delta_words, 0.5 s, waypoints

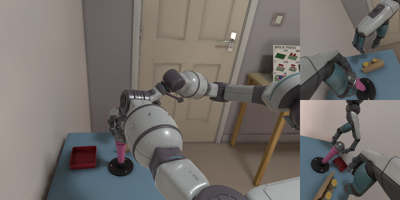R -27 614 930, -38 92 4, -80 -31 -51, 39, tips 21 28 153, 33 88 155, 9 88 154. L -78 603 778, 0 100 0, 60 0 -80, 49, tips 21 -22 153, 30 -91 154, 5 -91 154. Camera 781, 3 48 87, 100 -6 0

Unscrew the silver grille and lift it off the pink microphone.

R left 1 down 1 tipaway 0 close 1t500500500i500500500m500500500 L left 3 down 1 away 1 ccw 51 close 15t502488499i500506499m500504499
